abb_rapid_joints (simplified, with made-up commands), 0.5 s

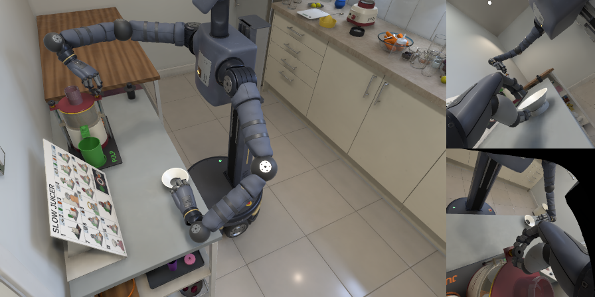R joints 94 26 -85 56 128 -105 -99, 564 -145 1026, -1 5 -100, -72 70 4, 18, tips 15 28 124, 25 59 125, 6 62 125, -10 43 55, -22 42 51. L joints 5 57 -22 67 150 -98 -115, 364 340 803, 0 -81 -59, 0 59 -81, 30, tips 15 -24 124, 23 -69 126, 6 -69 125, -10 -40 66, -21 -39 60. Torso joints 654. Base. Camera 559 1033 1718, -34 -63 -69, -90 44 4
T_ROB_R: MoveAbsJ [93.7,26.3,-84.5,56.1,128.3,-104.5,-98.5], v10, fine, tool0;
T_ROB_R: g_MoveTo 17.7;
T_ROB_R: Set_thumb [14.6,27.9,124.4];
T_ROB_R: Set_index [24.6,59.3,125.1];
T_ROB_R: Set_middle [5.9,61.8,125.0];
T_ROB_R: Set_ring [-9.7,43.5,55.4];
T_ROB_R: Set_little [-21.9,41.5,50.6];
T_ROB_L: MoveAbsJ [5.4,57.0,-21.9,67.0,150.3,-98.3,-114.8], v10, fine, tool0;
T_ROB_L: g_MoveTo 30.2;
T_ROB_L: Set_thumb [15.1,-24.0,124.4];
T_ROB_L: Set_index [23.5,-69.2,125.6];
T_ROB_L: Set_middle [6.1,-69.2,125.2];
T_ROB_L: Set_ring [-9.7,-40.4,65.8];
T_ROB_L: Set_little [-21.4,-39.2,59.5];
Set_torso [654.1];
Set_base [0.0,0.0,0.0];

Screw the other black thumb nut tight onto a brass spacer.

T_ROB_R: MoveAbsJ [93.9,26.1,-84.3,55.8,128.4,-104.8,-98.4], v10, fine, tool0;
T_ROB_R: g_MoveTo 2.6;
T_ROB_R: Set_thumb [17.3,45.9,119.5];
T_ROB_R: Set_index [21.8,47.3,120.6];
T_ROB_R: Set_middle [6.8,57.2,123.0];
T_ROB_R: Set_ring [-9.8,43.7,55.2];
T_ROB_R: Set_little [-21.5,41.5,50.7];
T_ROB_L: g_MoveTo 29.8;
T_ROB_L: Set_thumb [15.1,-24.1,123.9];
T_ROB_L: Set_middle [5.9,-69.6,125.4];
T_ROB_L: Set_ring [-9.7,-40.5,65.9];
T_ROB_L: Set_little [-21.1,-38.9,60.3];
